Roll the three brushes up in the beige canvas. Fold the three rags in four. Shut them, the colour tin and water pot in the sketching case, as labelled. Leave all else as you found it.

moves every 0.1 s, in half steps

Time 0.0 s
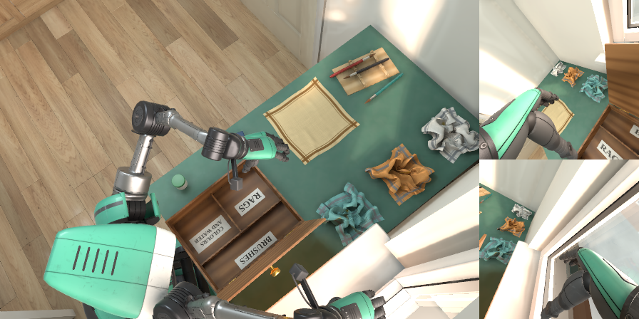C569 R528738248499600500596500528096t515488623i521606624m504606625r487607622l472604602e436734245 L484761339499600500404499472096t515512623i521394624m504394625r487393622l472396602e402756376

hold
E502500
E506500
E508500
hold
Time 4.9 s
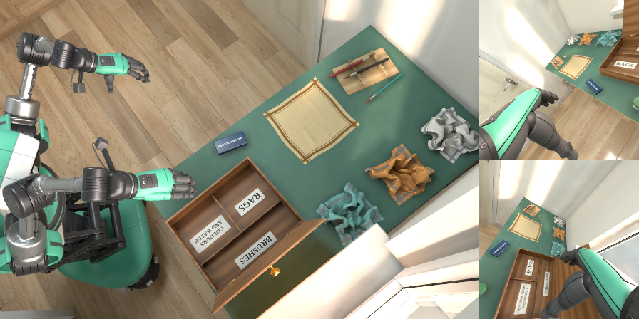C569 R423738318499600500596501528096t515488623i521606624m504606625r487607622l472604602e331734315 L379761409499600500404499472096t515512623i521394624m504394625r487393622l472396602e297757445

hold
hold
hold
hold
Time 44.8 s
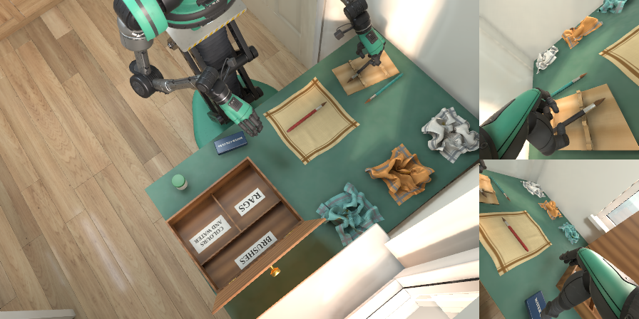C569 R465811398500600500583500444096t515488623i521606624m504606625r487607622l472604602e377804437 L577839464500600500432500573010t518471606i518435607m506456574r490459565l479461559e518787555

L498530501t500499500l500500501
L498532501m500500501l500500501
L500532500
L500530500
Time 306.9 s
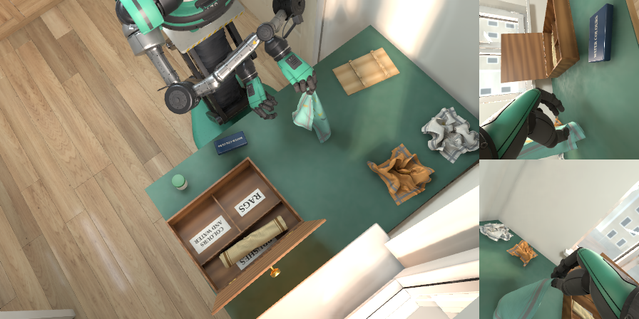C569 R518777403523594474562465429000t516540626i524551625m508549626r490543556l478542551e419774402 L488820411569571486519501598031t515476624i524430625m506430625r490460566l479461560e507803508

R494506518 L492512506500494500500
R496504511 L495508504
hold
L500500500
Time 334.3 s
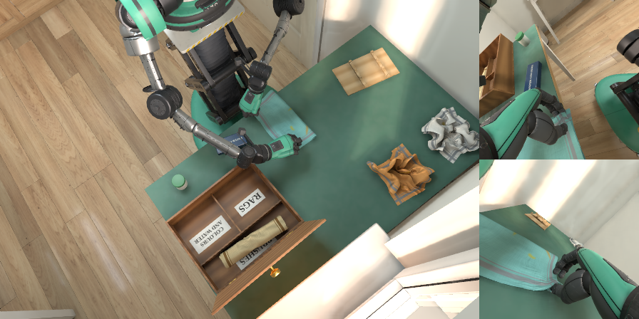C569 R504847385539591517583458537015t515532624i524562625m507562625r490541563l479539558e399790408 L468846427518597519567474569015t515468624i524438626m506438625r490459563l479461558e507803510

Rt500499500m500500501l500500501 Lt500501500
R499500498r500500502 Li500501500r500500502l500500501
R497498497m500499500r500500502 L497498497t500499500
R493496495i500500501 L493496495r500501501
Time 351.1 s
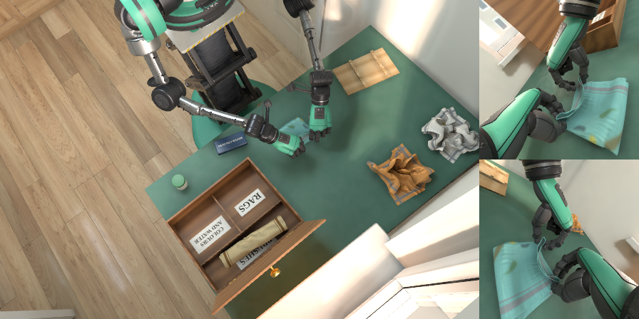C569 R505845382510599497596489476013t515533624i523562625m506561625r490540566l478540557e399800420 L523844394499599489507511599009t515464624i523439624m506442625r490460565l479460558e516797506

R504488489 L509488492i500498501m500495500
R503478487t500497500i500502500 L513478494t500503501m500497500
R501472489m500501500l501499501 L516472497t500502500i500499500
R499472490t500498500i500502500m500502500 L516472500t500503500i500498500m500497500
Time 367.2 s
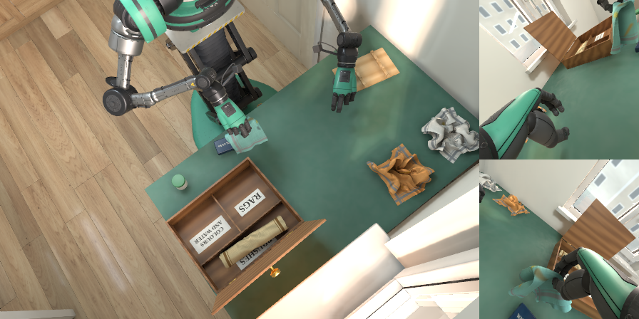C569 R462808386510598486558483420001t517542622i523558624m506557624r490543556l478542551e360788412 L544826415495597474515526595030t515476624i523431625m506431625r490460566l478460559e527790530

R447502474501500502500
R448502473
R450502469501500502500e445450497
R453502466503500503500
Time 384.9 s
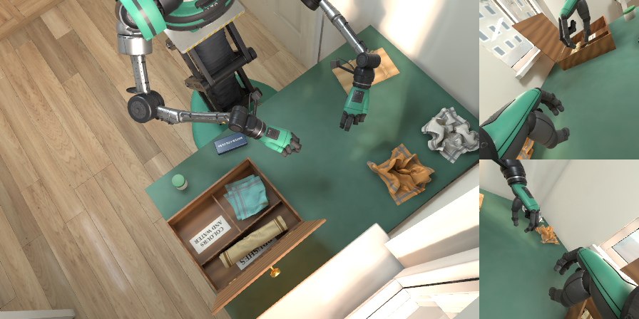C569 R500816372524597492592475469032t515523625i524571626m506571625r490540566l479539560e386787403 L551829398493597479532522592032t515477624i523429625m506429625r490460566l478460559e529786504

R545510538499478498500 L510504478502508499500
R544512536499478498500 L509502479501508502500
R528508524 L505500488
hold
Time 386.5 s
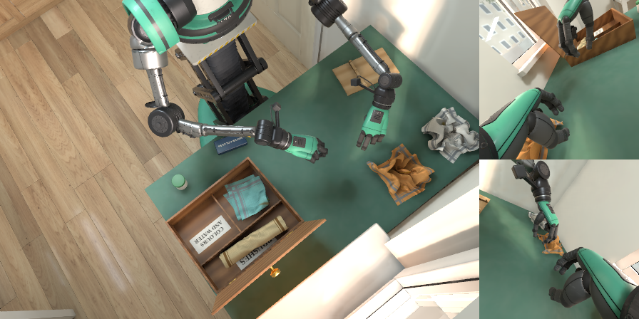C569 R521819366526597496595474485033t515523625i524571626m506571625r490540566l479539560e403787390 L565830379491598481536521591033t515477624i523429625m506429625r490460566l478460559e540783484

B521501500
B512500500
R497498505
hold
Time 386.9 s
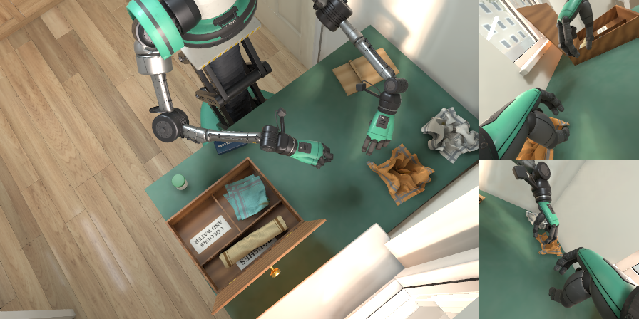C569 R524819363526597496595474485033t515523625i524571626m506571625r490540566l479539560e407786385 L568830376491598481536521591033t515477624i523429625m506429625r490460566l478460559e543783479

hold
hold
hold
hold
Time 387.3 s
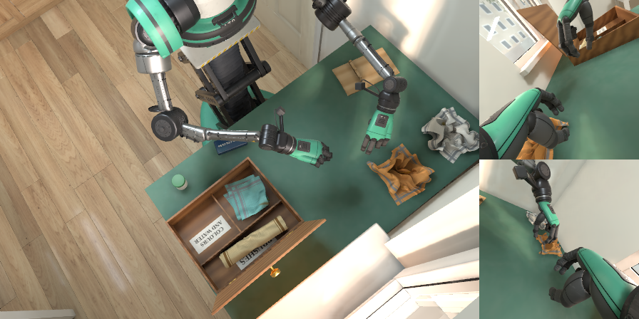C569 R524818363526597496595474485033t515523625i524571626m506571625r490540566l479539560e406786385 L567829376491598480536521591033t515477624i523429625m506429625r490460566l478460559e543783479

hold
hold
hold
hold
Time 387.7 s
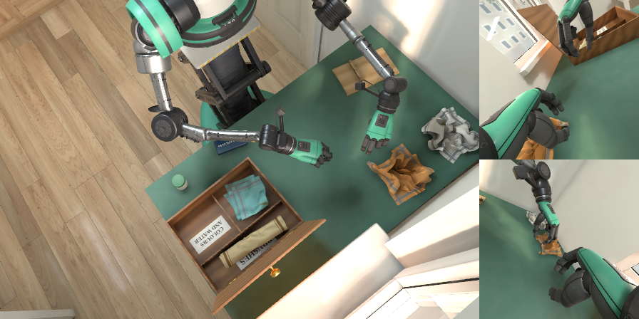C569 R523818363526597496595474485033t515523625i524571626m506571625r490540566l479539560e406786385 L567829377492598480536521591033t515477624i523429625m506429625r490460566l478460559e543783479

R500498500 L500498500
Re500508497 Le505510503
Re499516493 L500498500e507518505
Re501522492 Le509526505
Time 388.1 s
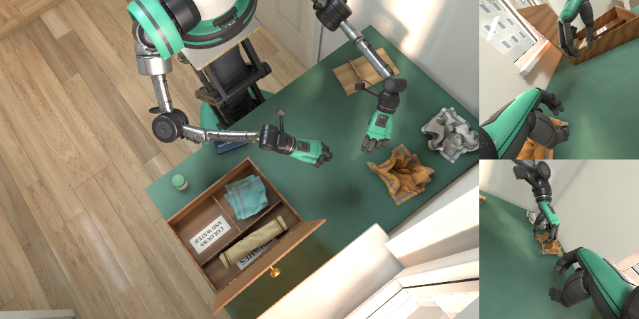C569 R523818363526597496595474485033t515523625i524571626m506571625r490540566l479539560e406788385 L567829377492598481536521591033t515477624i523429625m506429625r490460566l478460559e544785480

R502494499e501524489 Le511528507
Re503528487 L500496500e514532507
Re503530485 Le514536507
R498496501e503532485 Le515536506
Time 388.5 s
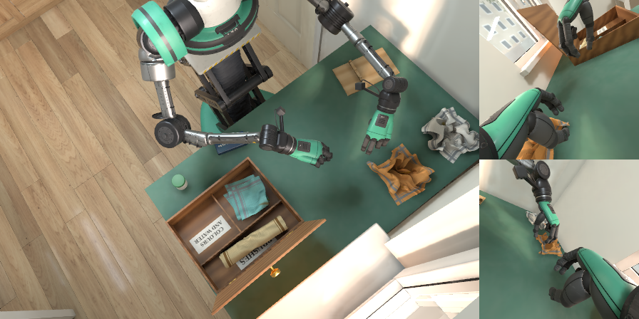C569 R524818363526597496595474485033t515523625i524571626m506571625r490540566l479539560e407794382 L567829376492598480536521591033t515477624i523429625m506429625r490460566l478460559e546791481

Re504534483 L500496500e517538504
Re507538484 Le517540504
Re509538482 Le517540501
Re509536482 Le517540501
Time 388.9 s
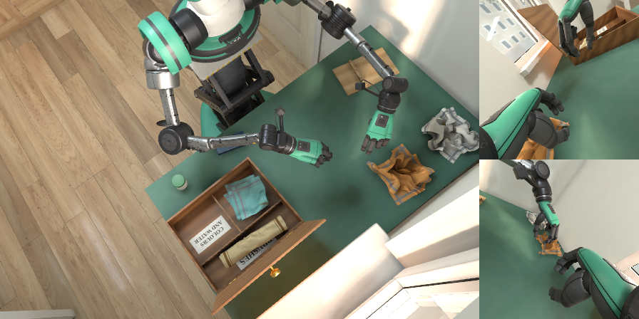C569 R523818363526597496595474485033t515523625i524571626m506571625r490540566l479539560e408801379 L567829376492598480536521591033t515477624i523429625m506429625r490460566l478460559e550799482

Re510536481 Le517538499
Re510536481 Le517538499
R500498500e512536480 L500498500e517538499
R498500501e512534480 Le516538497
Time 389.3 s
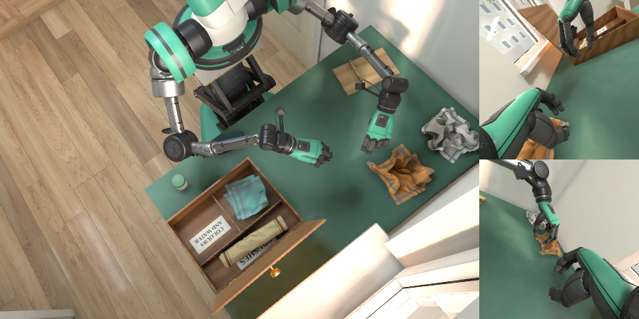C569 R524818363526597496595474485033t515523625i524571626m506571625r490540566l479539560e410809375 L567829377492598481536521591033t515477624i523429625m506429625r490460566l478460559e553807482

Re511532483 Le515534496
R500500500e511526485 L500500500e512528495
Re509522489 Le510522497
Re508516491 Le507518496
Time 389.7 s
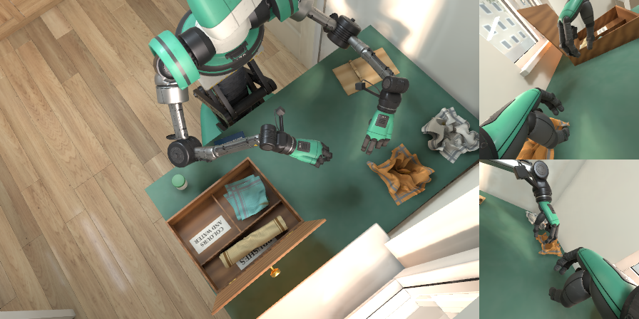C569 R524818363526597496595474485033t515523625i524571626m506571625r490540566l479539560e412814372 L568829376492598480536521591033t515477624i523429625m506429625r490460566l478460559e556813481

L498502501
hold
hold
hold
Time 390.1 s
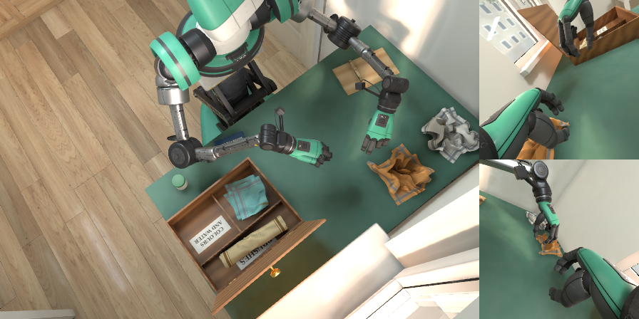C569 R524818363526597496595474485033t515523625i524571626m506571625r490540566l479539560e413815371 L567829377492598480536521591033t515477624i523429625m506429625r490460566l478460559e556815481

hold
hold
R500502500
L504502492502502499500
L509508474503506497500
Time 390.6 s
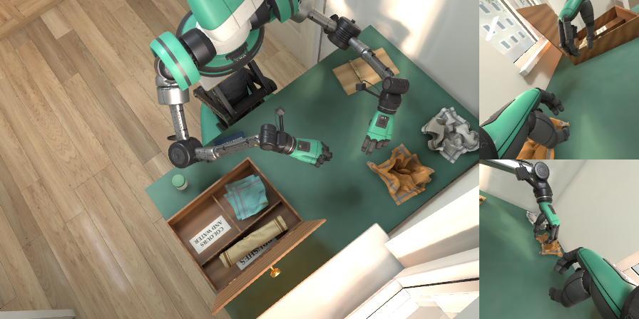C569 R524818363526597496595474485033t515523625i524571626m506571625r490540566l479539560e413815371 L568829376492598481537521591033t515477624i523429625m506429625r490460566l478460559e556814480

L513514460507510496500
L515520456507512496500
L515524459507512496500
L514530464509512495500
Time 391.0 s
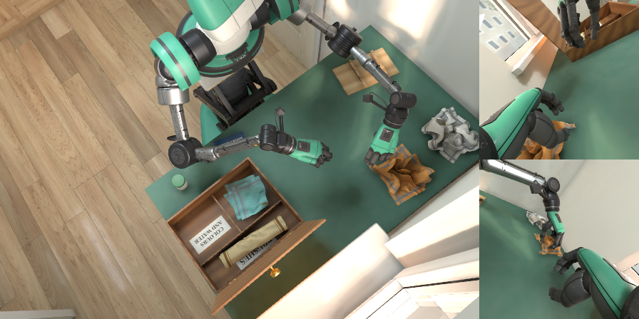C569 R524818363526597496595474485033t515523625i524571626m506571625r490540566l479539560e413815371 L571834367493599487545515588033t515477624i523429625m506429625r490460566l478460559e555809468

L510536471508512494500
L506542476506512495500
L504544486505510496500
L502542493
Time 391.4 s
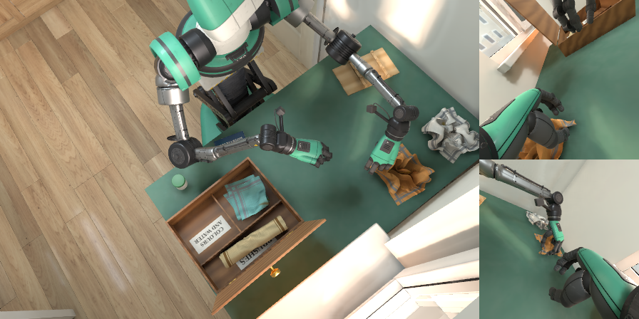C569 R524818363526597496595474485033t515523625i524571626m506571625r490540566l479539560e413815371 L572842363495600492553509584033t515477624i523429625m506429625r490460566l478460559e552805459

L502536499
L500524500
L498512501
hold
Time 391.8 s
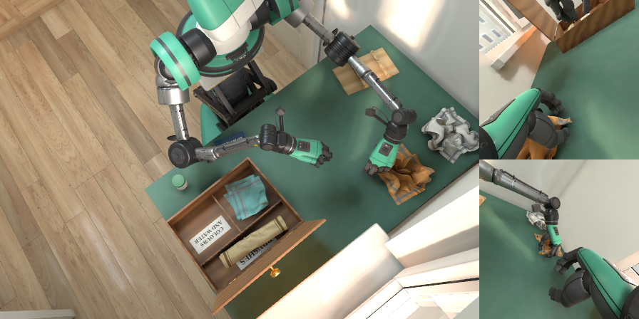C569 R524818363526597496595474485033t515523625i524571626m506571625r490540566l479539560e413815371 L572847363495600492553509584033t515477624i523429625m506429625r490460566l478460559e551806458

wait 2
L500500500t500499500m500501500
Lt500495499i500502500m500503499
Lt500499500i500501500m500502500
Lt500498500m500501500
Lt500494499i500503499m500503499r500499499l501500499
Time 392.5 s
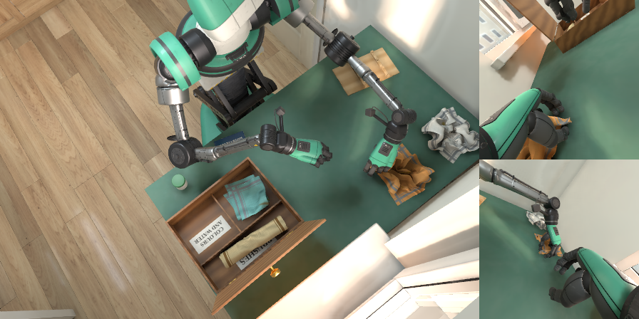C569 R524818363526597496595474485033t515523625i524571626m506571625r490540566l479539560e413815371 L573847363495600492553509585029t515475624i523430625m506431625r490460566l478460559e551806458

Lt500500501i501500500m500501500r500500501l501501501
Lt500496500i500502500m500503500r500500499l501500500
Lt500500501i500502501r500500501l500500501
Lt500497499i499501500
Lt500501500i500501500
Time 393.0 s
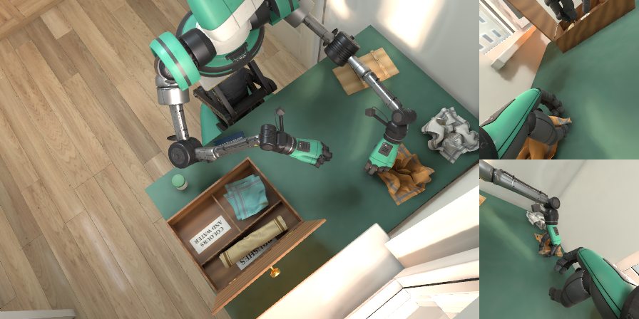C569 R524818363526597496595474485033t515523625i524571626m506571625r490540566l479539560e413815371 L573847363495600492553509585023t515471624i523433625m506434625r490460566l479461560e551806458

Lt499500500i500502500
Lt500496500i500503500m500502500r500500499l500500499
Lt500500501i500501500m500501500r499500500l500501500
Lt500499500i500501500
Lt500495498i500504499m500503499r500500499l500500499
Lt500499500i501500500m501500500r501500500l501500500
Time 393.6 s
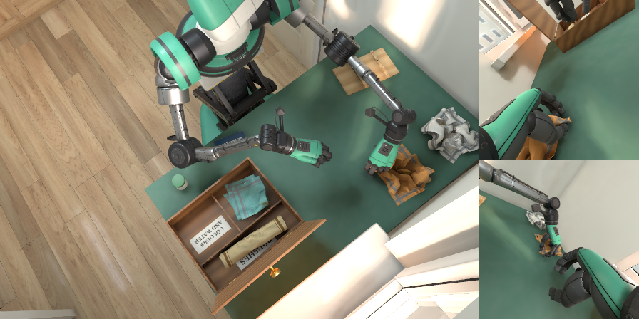C569 R524818363526597496595474485033t515523625i524571626m506571625r490540566l479539560e413815371 L573847363495600492553509585016t515468624i524437625m506437625r490460565l478461559e551806458

Lt500495499i500501500m500502500r500500499l500500499
Lt501492498i499502499m500503499r500500497l500499498
Lt501487496i499506498m499506498l501500497
Lr500500497l501499497
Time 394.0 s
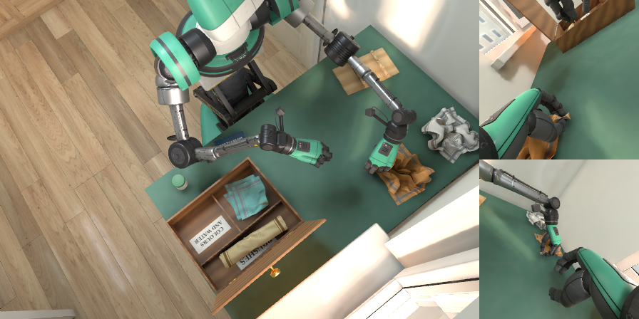C569 R524818363526597496595474485033t515523625i524571626m506571625r490540566l479539560e413815371 L573847363495600492553509585003t516458621i523440624m506441623r490460563l479461557e551806458

Lr500500497l501499498
Li500502500m500502499l500500498
Lr500500497l500500498
Lt500497499l500500498
Lt500496499i500502500m500503500r500499497l500499498
Ll500499498
Li499503499l500499498
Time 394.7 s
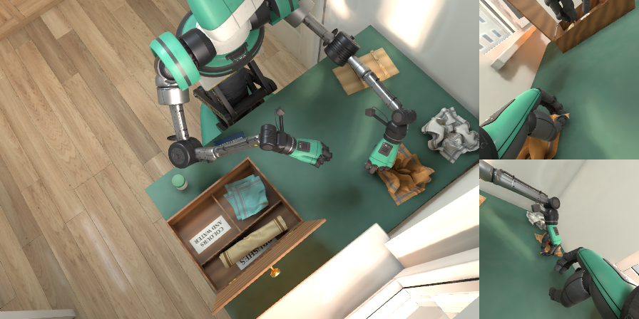C569 R524818363526597496595474485033t515523625i524571626m506571625r490540566l479539560e413815371 L573847363495600492553509585000t516457621i523442624m506442624r490459558l478459552e551806458

Lt500495499m500503499r500499499
Li499504499l500499499
Lr499499499
Lt501494498m500504498r499499499
Li500504499
Lr500499499
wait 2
R493500501 L498492501
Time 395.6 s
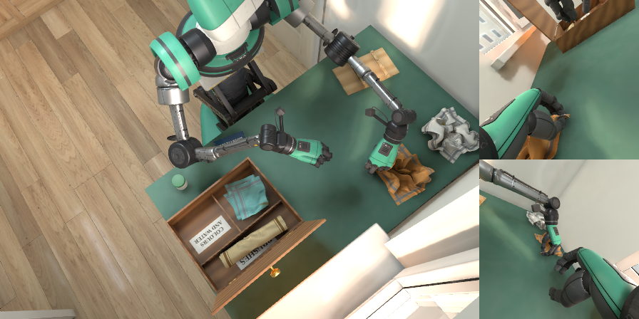C569 R524818363526597496595474485033t515523625i524571626m506571625r490540566l479539560e413815371 L573847363495600492553509585000t516457622i523442624m506442624r490457556l478458551e551806458

R487498500500498500500 L495484504
R483498499 L488470510
R483498499500496500500 L480462520497498503500
R484498500 L475458526494496502500
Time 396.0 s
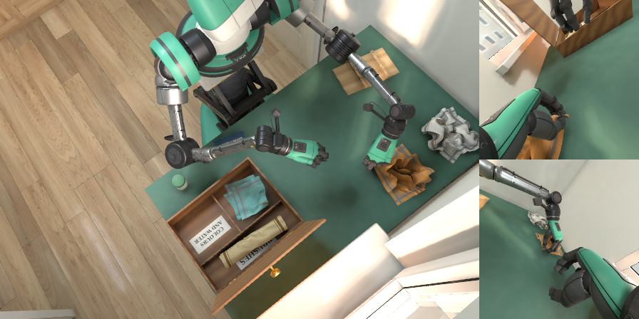C569 R520818363526597496596474487033t515523625i524571626m506571625r490540566l479539560e410815371 L569841365495599491552511585000t516457622i523442624m506442624r490457556l478458551e553808462

R486498499 L472460529494496502500
R486498499500498500500 L469462529497496503500
R483500499 L469462529497496503500
R483498499500496500500 L468464530495496504500
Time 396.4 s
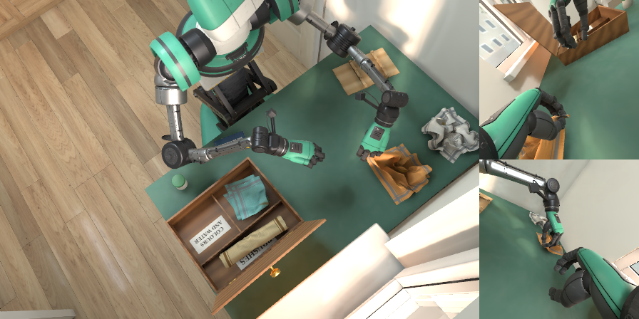C569 R517818363526596497596474488033t515523625i524571626m506571625r490540566l479539560e407815371 L563833371494599487549514586000t516457622i523442624m506442624r490457556l478458551e554812471

R485498497 L469466531495498504500
R486498499 L469468531495498504500
R484500500500498500500 L469468531495496504500
R484498500500496500500 L467470533495496504500e509510539
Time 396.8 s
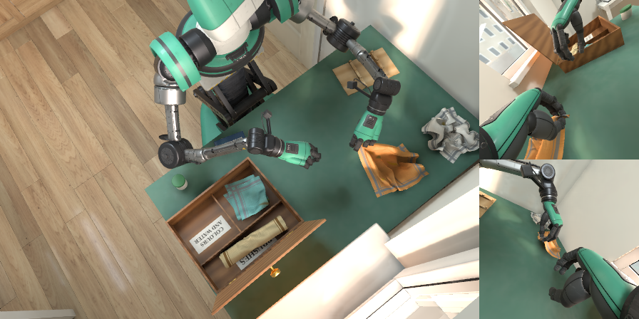C569 R514818362526596497596474490033t515523625i524571626m506571625r490540566l479539560e404815371 L557826377492598483546519587000t516457622i523442624m506442624r490457556l478458551e555815479

R483498499 L466470534497496503500
R485498497501498502500 L466472534497498503500
R485498497 L467472535495498504500
R484498500500496500500 L467476538495496504500
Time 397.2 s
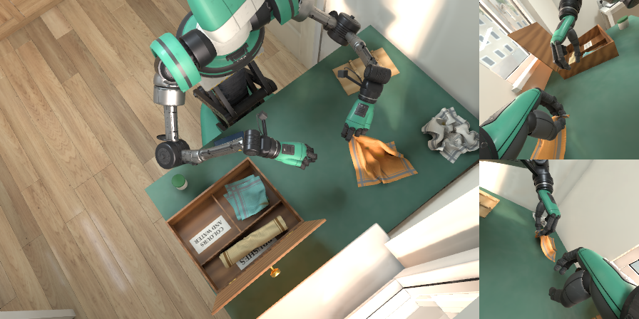C569 R511818362526597498596474492033t515523625i524571626m506571625r490540566l479539560e401815371 L550821385490597480544522587000t516457622i523442624m506442624r490457556l478458551e557817487

R486498499 L468478537495496504500
R492498499 L480486522
hold
L500500500
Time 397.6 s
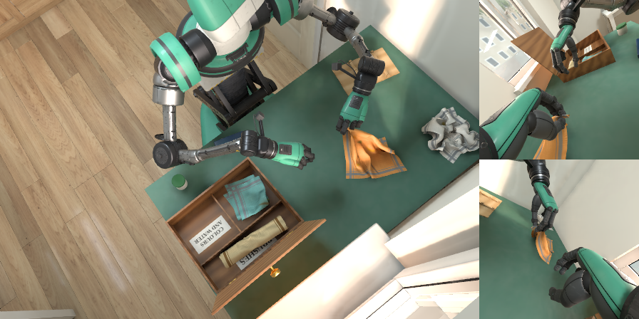C569 R509817362526597498596474493033t515523625i524571626m506571625r490540566l479539560e399815371 L546818389489597478542524587000t516457622i523442624m506442624r490457556l478458551e557818492

R500500500 L500500500
R498500501
R498500501 L500494500
R500502500e498494504 L500490500e501490502
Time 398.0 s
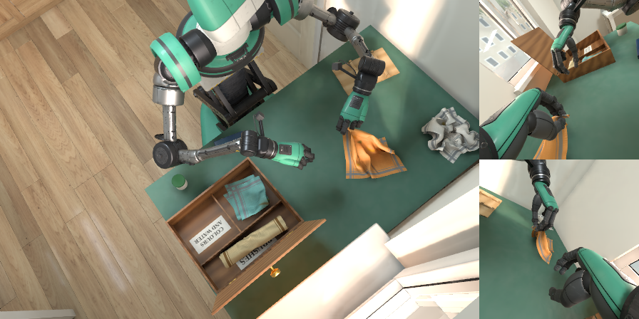C569 R509817362526597498596474493033t515523625i524571626m506571625r490540566l479539560e399815371 L546818389489597478542524587000t516457622i523442624m506442624r490457556l478458551e557817492

Re495488507 L500484500e498482504
Re493482511 L500478503499500498500e497474505
Re492480515 L498474501e495470504
Re490476516 L498468501e495464504
